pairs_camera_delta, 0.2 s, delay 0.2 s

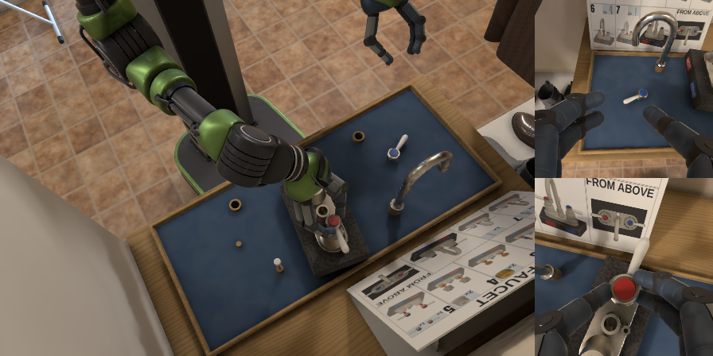R 119 77 789, 46 71 54, -69 67 -29, 19, tips 0 -19 144, 12 18 146, -12 18 146. L 267 -254 868, 38 89 25, -91 41 -7, 39, tips 0 28 145, 12 -27 147, -12 -27 147. Base. Camera 914, -12 -42 -90

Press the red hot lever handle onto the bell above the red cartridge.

R: position x=+1 y=+4 z=+9 grip=-15 thumb thumb_x=+0 thumb_y=+9 thumb_z=-3 index index_x=+0 index_y=-12 index_z=-5 middle middle_x=+0 middle_y=-8 middle_z=-3 | L: position x=+1 y=+1 z=+0 grip=-1 thumb thumb_x=+0 thumb_y=+0 thumb_z=+0 index index_x=+0 index_y=+0 index_z=+0 middle middle_x=+0 middle_y=+0 middle_z=+0 | base forward=+0 left=+0 turn_left=+0.0
